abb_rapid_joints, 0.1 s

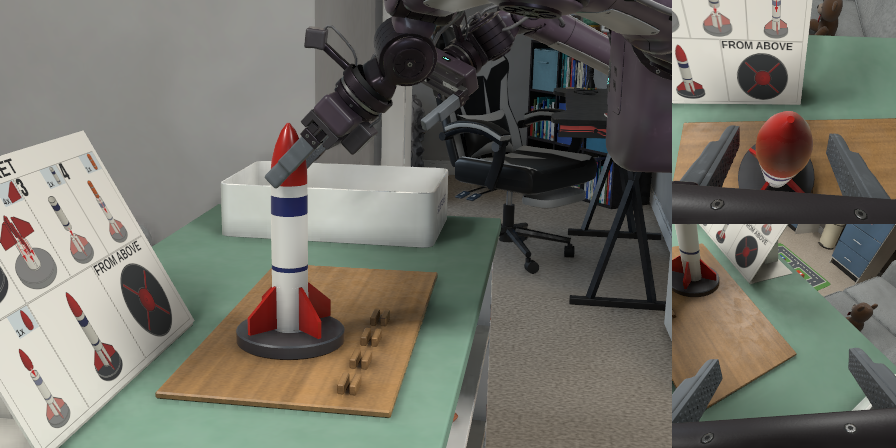R joints -32 59 50 134 -61 8 -128, 443 -268 263, 64 57 -52, 76 -57 32, 110. L joints 114 55 -108 127 -62 -28 -31, 534 165 234, 69 -9 -72, -12 -99 0, 75. Torso joints 714. Camera 261 1340 459, 17 -96 -24, -98 -18 0
T_ROB_R: MoveAbsJ [-32.2,59.2,49.7,134.0,-60.8,8.1,-128.4], vmax, fine, tool0;
T_ROB_R: g_MoveTo 110.0;
T_ROB_L: MoveAbsJ [113.7,55.5,-108.4,126.8,-61.9,-27.8,-30.6], vmax, fine, tool0;
T_ROB_L: g_MoveTo 75.3;
Set_torso [713.5];

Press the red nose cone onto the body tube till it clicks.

T_ROB_L: MoveAbsJ [113.8,55.5,-108.3,126.8,-62.1,-27.6,-30.5], vmax, fine, tool0;
